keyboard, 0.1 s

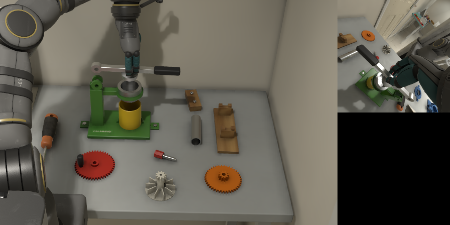R -55 731 1034, 0 99 17, 5 17 -98, 7, tips 14 29 104, 18 49 105, 4 49 105. Base. Camera 911, 2 64 77, 100 -4 0

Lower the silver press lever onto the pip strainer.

> f1 x7
